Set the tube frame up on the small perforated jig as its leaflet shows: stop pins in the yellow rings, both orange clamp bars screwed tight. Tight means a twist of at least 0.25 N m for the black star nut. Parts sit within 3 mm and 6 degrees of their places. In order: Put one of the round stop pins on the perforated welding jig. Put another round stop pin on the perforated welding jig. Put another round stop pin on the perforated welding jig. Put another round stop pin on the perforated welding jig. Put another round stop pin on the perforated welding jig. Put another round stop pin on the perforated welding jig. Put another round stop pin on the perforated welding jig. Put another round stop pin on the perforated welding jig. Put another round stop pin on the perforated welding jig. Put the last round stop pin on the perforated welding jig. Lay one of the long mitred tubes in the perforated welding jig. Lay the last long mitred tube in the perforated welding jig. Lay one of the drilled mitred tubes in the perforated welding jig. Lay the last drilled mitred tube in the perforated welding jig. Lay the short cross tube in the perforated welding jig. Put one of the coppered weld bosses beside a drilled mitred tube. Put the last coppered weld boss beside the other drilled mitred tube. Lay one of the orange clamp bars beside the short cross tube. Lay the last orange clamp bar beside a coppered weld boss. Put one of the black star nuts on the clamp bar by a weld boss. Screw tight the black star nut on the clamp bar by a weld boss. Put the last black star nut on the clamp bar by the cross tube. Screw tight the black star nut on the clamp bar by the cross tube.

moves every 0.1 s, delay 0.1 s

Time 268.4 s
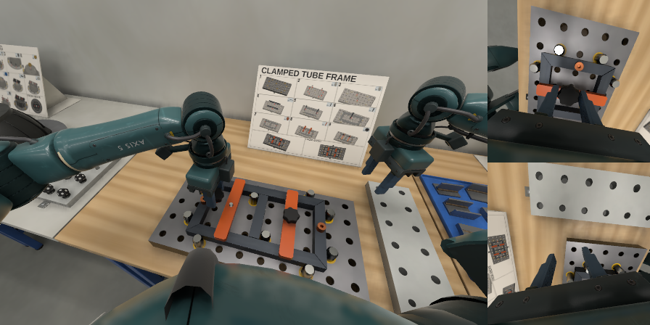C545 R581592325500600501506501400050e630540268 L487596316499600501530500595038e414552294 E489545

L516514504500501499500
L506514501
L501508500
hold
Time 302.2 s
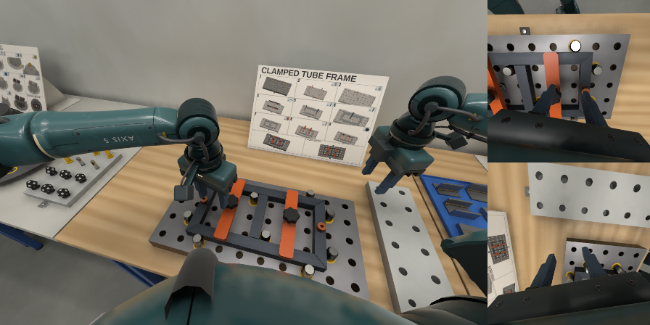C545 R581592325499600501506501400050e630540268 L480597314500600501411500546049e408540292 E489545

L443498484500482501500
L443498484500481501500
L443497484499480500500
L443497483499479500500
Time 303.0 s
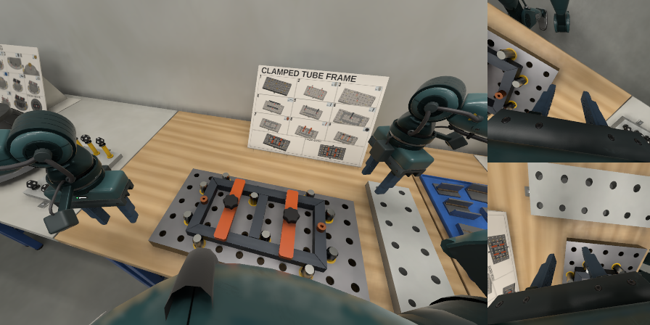C545 R581593325499600501506501400050e630540268 L431595300501600500401501490049e372539253 E489545

R500501500 L443498484499478500500
L443497484499479500500
L443498484500480500500
L444498484500481501500
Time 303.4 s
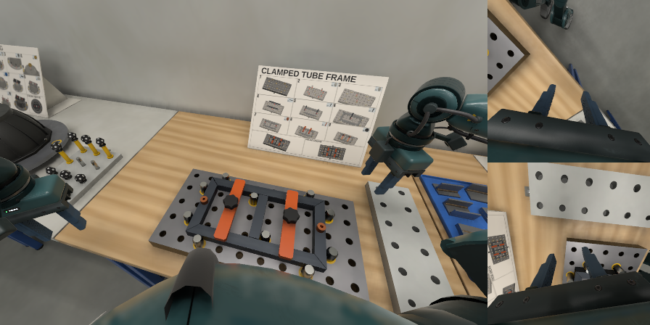C545 R581593325499600501506501400050e630540268 L407594293501600500409501459049e366539230 E489545

L444498484500482501500
L449497486500485500500
L454498487500488500500
L462499489499492501500
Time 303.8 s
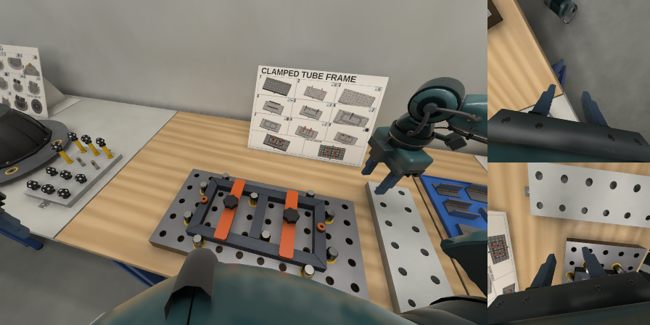C545 R581593325499600501506501400050e630540268 L384593287501600501423501436049e367539213 E489545

L469499491499494501500
L478499494500496500500
L486499496
L493499499500499501500
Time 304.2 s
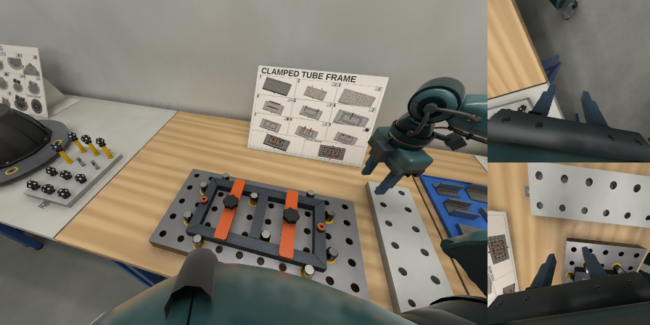C545 R581593325499600501506501400050e630540268 L371593283501600500429500429049e367539207 E489545

hold
hold
hold
hold
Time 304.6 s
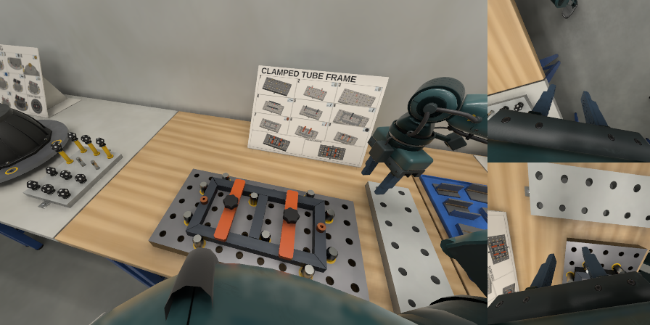C545 R581593325499600501506501400050e630540268 L368592282500600500430500428049e367539207 E489545

hold
L500500500
hold
hold
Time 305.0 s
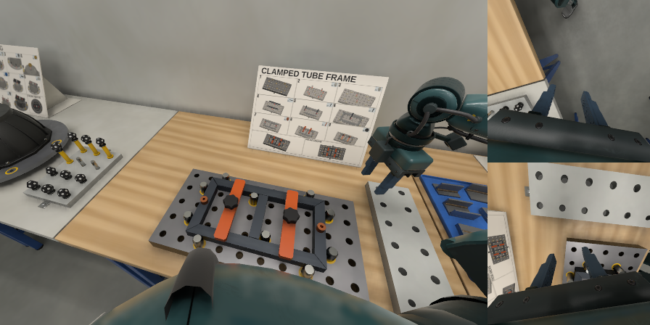C545 R581593325499600501506501400050e630540268 L368592282500600500430500428049e367539207 E489545

hold
hold
hold
hold
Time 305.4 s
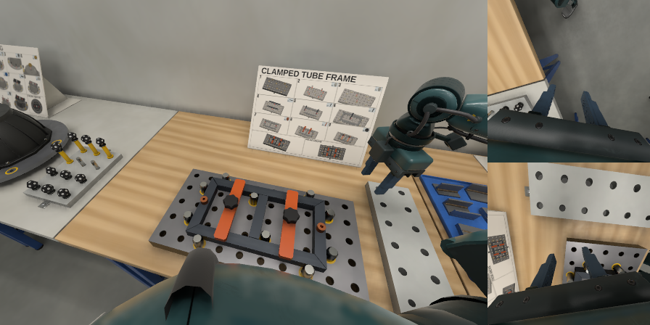C545 R581593325499600501506501400050e630540268 L368592282500600500430500428049e367539207 E489545

done
